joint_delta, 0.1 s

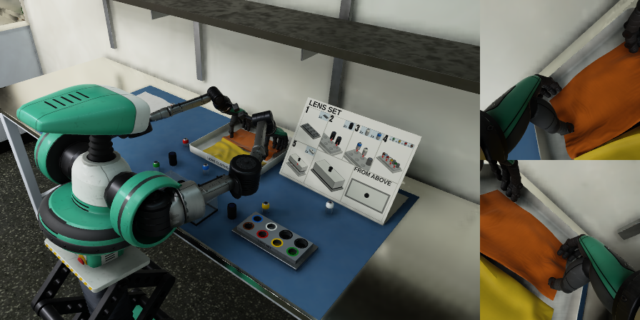R joints 96 16 -83 51 -114 60 -147, 734 -75 20, 1 3 -100, 99 12 1, 52, tips 15 13 124, 21 80 126, 4 81 125, -12 80 122, -28 82 109. L joints 91 11 -64 37 57 -61 18, 762 118 20, 0 -5 -100, -99 12 -1, 76, tips 15 -1 125, 21 -92 125, 4 -92 125, -13 -93 122, -28 -94 107. Torso joints 209. Base. Camera -394 -919 906, 62 56 -55, 67 -75 0

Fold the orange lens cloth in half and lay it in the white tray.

R498504499507499501503513t500490500i500505500m499509500r500506500l500506500 L497500499498499506500499t500499500i500501500m500500500r500501500l500500500 B500500500
